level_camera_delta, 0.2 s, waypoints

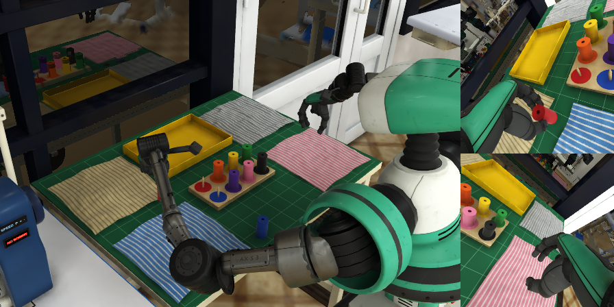R 276 814 1334, 1 100 0, -69 1 72, 38, tips 15 20 124, 24 73 125, 7 73 125, -10 41 66, -22 39 60. L -153 884 1126, 0 100 0, 14 0 -99, 21, tips 15 -27 125, 24 -65 125, 7 -62 126, -10 -41 57, -22 -42 51. Base. Camera 1764, 2 57 82, 100 -4 0

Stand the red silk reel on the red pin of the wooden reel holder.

R500500500500500500501t500500500i500500500m500501500r500500500l501500500 L502467501500500500485t501487497i499506498m499506498r499500500l500500499 B500500500
